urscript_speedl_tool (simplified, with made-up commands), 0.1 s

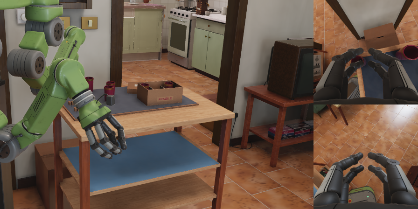R -87 475 967, 58 78 -25, -42 2 -91, 10, tips 18 -13 147, 18 13 146, -18 13 146, -18 -13 146. L -430 492 1844, -32 79 51, 94 20 28, 11, tips 18 13 147, 18 -13 147, -18 -13 146, -18 14 147. Base. Camera 618, 2 33 94, 100 -6 0

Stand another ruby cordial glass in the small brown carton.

right: speedl(in_tool([0.000, 0.000, 0.000, 0.00, 0.00, 0.00]), a=5)
right: rq_move(235)
right: set_thumb([0.000, 0.000, 0.000])
right: set_index([0.000, 0.000, 0.000])
right: set_middle([0.000, 0.000, 0.000])
right: set_ring([0.000, 0.000, 0.000])
left: speedl(in_tool([-0.016, -0.024, 0.042, -0.01, 0.00, -0.04]), a=5)
left: rq_move(233)
left: set_thumb([0.000, 0.000, 0.000])
left: set_index([0.000, 0.000, 0.000])
left: set_middle([0.000, 0.000, 0.000])
left: set_ring([0.000, 0.000, 0.000])
set_base([0.000, 0.000, 0.00])
